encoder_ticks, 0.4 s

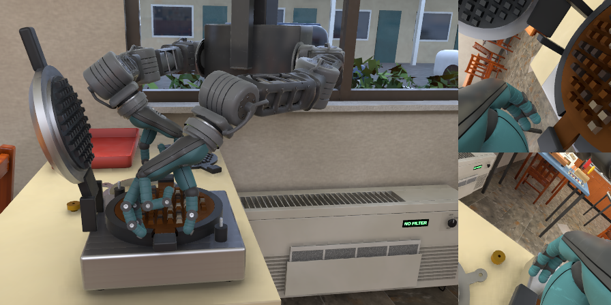R joints 88 -5 -79 30 116 -90 -90, 607 67 969, 5 4 -100, -56 83 0, 54, tips 15 12 124, 24 81 125, 6 81 125, -10 40 66. L joints 86 14 -72 26 87 -52 -56, 827 220 970, 33 24 -91, -59 81 0, 54, tips 15 -12 124, 24 -81 126, 6 -82 125, -10 -40 66. Torso joints 282. Base. Camera 1285 556 1261, -85 -43 -29, -45 89 2
3046,1991,1151,2384,3370,1023,1025,54,15,12,124,24,81,125,6,81,125,-10,40,66,3025,2212,1224,2341,3035,1457,1409,54,15,-12,124,24,-81,126,6,-82,125,-10,-40,66,282,0,0,2048

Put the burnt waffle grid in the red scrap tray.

3044,1985,1151,2373,3367,1019,1015,54,15,12,124,24,81,125,6,82,125,-10,40,65,3021,2214,1225,2346,3036,1459,1402,55,15,-12,125,24,-81,126,6,-82,125,-10,-40,66,282,0,0,2048
